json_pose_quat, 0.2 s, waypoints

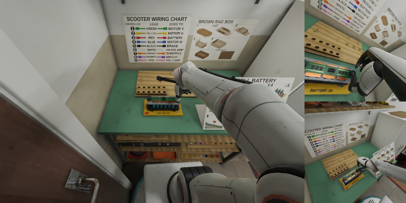R 513 -35 111, 2 -1 -100, 91 -41 2, 16, tips 24 40 154, 24 93 156, 9 61 105, -14 57 93, -31 56 84. Base. Camera 19 152 635, 66 -3 -75, -5 -100 0
{"arm": {"position": [0.513, -0.035, 0.111], "rotation": [0.011, 0.839, 0.545, 0.004], "gripper": 0.016, "thumb": [0.024, 0.040, 0.154], "index": [0.024, 0.093, 0.156], "middle": [0.009, 0.061, 0.105], "ring": [-0.014, 0.057, 0.093], "little": [-0.031, 0.056, 0.084]}, "base": [0.000, 0.000, 0.000]}

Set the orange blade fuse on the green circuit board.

{"arm": {"position": [0.527, -0.048, 0.126], "rotation": [0.011, 0.870, 0.492, 0.003], "thumb": [0.024, 0.039, 0.154]}}
